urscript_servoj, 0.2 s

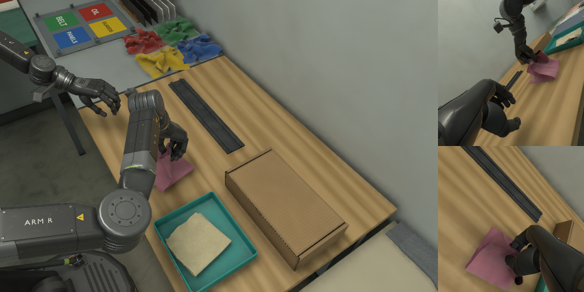R joints 69 18 -76 80 54 -82 53, 512 -31 75, -33 -4 -94, 94 12 -33, 0, tips 14 42 123, 19 56 126, 5 55 124, -12 49 122, -27 51 109. L joints 86 71 -120 120 -12 -12 89, 430 204 97, 32 -26 -91, -70 58 -41, 28, tips 15 -25 124, 21 -68 126, 4 -69 125, -13 -69 122, -28 -71 109. Torso joints 367. Base. Camera 298 -649 841, 36 55 -76, 84 -54 0
servoj([1.1962, 0.3066, -1.3263, 1.4020, 0.9465, -1.4356, 0.9270]) # right
rq_move(255) # right
set_thumb([0.014, 0.042, 0.123]) # right
set_index([0.019, 0.056, 0.126]) # right
set_middle([0.005, 0.055, 0.124]) # right
set_ring([-0.012, 0.049, 0.122]) # right
set_little([-0.027, 0.051, 0.109]) # right
servoj([1.5048, 1.2459, -2.0887, 2.0898, -0.2178, -0.2115, 1.5619]) # left
rq_move(179) # left
set_thumb([0.015, -0.025, 0.124]) # left
set_index([0.021, -0.068, 0.126]) # left
set_middle([0.004, -0.069, 0.125]) # left
set_ring([-0.013, -0.069, 0.122]) # left
set_little([-0.028, -0.071, 0.109]) # left
set_torso([0.367])
set_base([0.000, 0.000, 0.0000])

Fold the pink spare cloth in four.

servoj([1.1956, 0.3073, -1.3266, 1.4032, 0.9451, -1.4355, 0.9282]) # right
set_thumb([0.019, 0.066, 0.110]) # right
set_index([0.020, 0.038, 0.118]) # right
set_middle([0.005, 0.048, 0.121]) # right
set_thumb([0.015, -0.024, 0.124]) # left
set_little([-0.028, -0.072, 0.109]) # left
set_base([0.000, 0.000, 0.0001])
